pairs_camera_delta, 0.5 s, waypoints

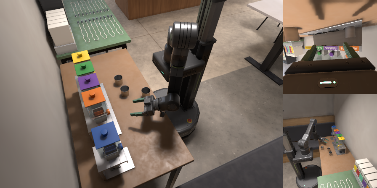R -43 79 1015, -93 15 33, -11 75 -65, 84. Base. Camera 912, -1 -65 -76

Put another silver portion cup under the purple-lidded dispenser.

position x=+97 y=-109 z=+112 rotation rx=+0.1 ry=+6.8 rz=+8.6 | base forward=+0 left=+0 turn_left=+0.0
